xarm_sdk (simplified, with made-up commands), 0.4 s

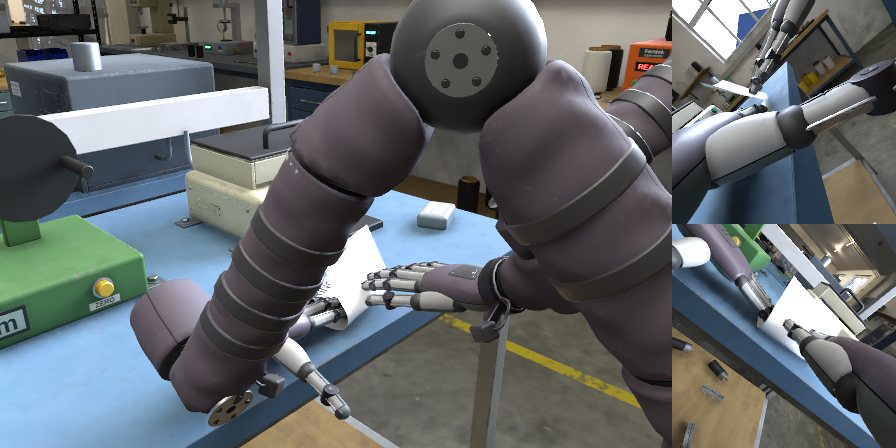R 435 218 863, 31 0 -95, 91 31 29, 32, tips 61 118 83, 27 159 110, 4 171 116, -18 161 111, -41 136 96. L 487 389 824, 24 -24 -94, -44 83 -32, 114, tips 138 6 31, 26 -162 107, 3 -173 113, -18 -161 111, -41 -133 100. Camera -102 598 1300, 85 -38 -37, -41 -91 0
right.set_servo_cartesian([435.2, 218.2, 863.3, 162.9, 5.7, 107.1])
right.set_gripper_position(235)
right.move_thumb(61.4, 118.5, 82.7)
right.move_index(26.9, 159.2, 110.3)
right.move_middle(3.7, 170.9, 116.0)
right.move_ring(-18.1, 161.0, 111.2)
right.move_little(-41.4, 136.3, 95.6)
left.set_servo_cartesian([487.1, 389.3, 824.0, -161.0, 5.4, -150.1])
left.set_gripper_position(850)
left.move_thumb(138.1, 6.0, 31.2)
left.move_index(26.4, -161.8, 107.2)
left.move_middle(3.3, -173.1, 113.2)
left.move_ring(-18.0, -161.1, 111.1)
left.move_little(-40.9, -133.3, 100.0)

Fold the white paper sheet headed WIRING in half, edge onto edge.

right.set_servo_cartesian([452.0, 229.0, 851.5, 162.8, 5.6, 107.1])
right.set_gripper_position(237)
right.move_thumb(61.6, 118.5, 82.8)
right.move_index(26.9, 159.3, 110.2)
right.move_middle(3.7, 170.8, 116.1)
right.move_ring(-18.3, 160.8, 111.3)
right.move_little(-41.5, 136.3, 96.5)
left.set_servo_cartesian([486.7, 389.7, 821.9, -162.0, 5.4, -150.3])
left.move_thumb(138.0, 6.2, 31.2)
left.move_index(26.9, -159.3, 110.2)
left.move_middle(3.8, -170.8, 116.0)
left.move_ring(-18.3, -160.8, 111.3)
left.move_little(-41.7, -136.1, 96.3)
